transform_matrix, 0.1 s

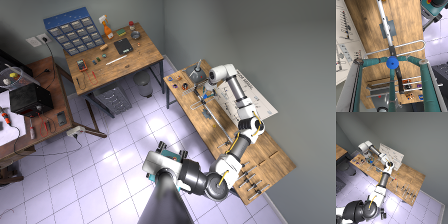R 630 -93 150, 2 -3 -100, -9 100 -3, 31, tips 0 -20 199, 20 12 199, -20 12 199. Base. Camera 73 16 1034, 33 13 -93, 36 -93 0
matrix: -0.996 -0.091 0.025 0.630 -0.092 0.995 -0.027 -0.093 -0.022 -0.029 -0.999 0.150; gripper: 0.031; thumb: 0.000 -0.020 0.199; index: 0.020 0.012 0.199; middle: -0.020 0.012 0.199
base: 0.000 0.000 0.000

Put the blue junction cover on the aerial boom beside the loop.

matrix: -0.995 -0.092 0.030 0.630 -0.093 0.995 -0.022 -0.093 -0.027 -0.024 -0.999 0.144; gripper: 0.016; thumb: 0.000 -0.005 0.194; index: -0.001 -0.001 0.191; middle: 0.002 0.000 0.191
